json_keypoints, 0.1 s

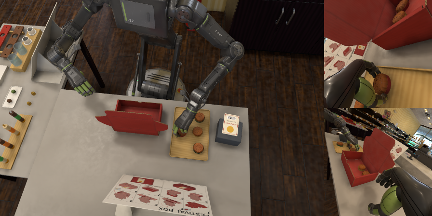R 428 -182 956, -3 32 -95, 63 74 23, 57, tips 15 11 124, 21 83 125, 4 83 125, -12 83 121, -27 85 109. L 472 333 804, 27 16 -95, -81 57 -13, 50, tips 15 -16 124, 24 -81 125, 6 -81 125, -10 -42 56, -22 -42 51. Base. Camera 917 401 2011, -41 -16 -90, -29 96 -4
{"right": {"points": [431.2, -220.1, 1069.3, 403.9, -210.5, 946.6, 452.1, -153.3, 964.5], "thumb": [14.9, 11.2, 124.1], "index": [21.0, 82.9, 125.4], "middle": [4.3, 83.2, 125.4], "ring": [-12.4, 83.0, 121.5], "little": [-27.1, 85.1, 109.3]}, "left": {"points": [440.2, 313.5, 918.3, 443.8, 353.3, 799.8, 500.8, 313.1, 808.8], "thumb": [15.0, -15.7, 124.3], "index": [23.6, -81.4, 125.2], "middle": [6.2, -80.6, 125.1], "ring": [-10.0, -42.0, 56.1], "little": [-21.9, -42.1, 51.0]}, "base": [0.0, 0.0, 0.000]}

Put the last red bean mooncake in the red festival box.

{"right": {"points": [431.2, -220.1, 1069.2, 403.9, -210.4, 946.6, 452.1, -153.1, 964.6], "thumb": [15.0, 10.9, 124.1], "index": [21.0, 83.1, 125.4], "middle": [4.4, 83.4, 125.4], "ring": [-12.4, 82.4, 121.5]}, "left": {"points": [439.8, 313.0, 919.3, 449.4, 348.5, 801.8, 494.3, 316.8, 809.0], "thumb": [15.9, -30.8, 122.2], "index": [22.8, -73.9, 124.6], "middle": [6.3, -73.3, 123.9], "ring": [-10.4, -41.4, 56.7], "little": [-21.6, -42.1, 50.8]}, "base": [0.1, 0.0, 0.000]}
